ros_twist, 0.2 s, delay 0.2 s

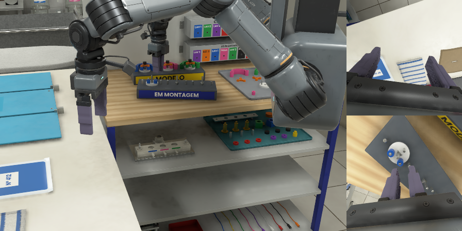R 555 -503 123, 1 0 -100, -38 -92 0, 21. L 529 415 306, 0 0 -100, 0 100 0, 94. Base. Camera 190 1344 770, 14 -90 -42, -99 -17 2

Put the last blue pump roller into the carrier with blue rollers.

right_twist: {linear: {x: -0.233, y: -0.072, z: -0.011}, angular: {x: -0.01, y: -0.03, z: -0.40}}
right_gripper: {position: 0.027}
left_twist: {linear: {x: 0.000, y: 0.000, z: 0.000}, angular: {x: 0.00, y: 0.00, z: 0.00}}
left_gripper: {position: 0.094}
cmd_vel: {linear: {x: 0.000, y: 0.000}, angular: {z: 0.00}}
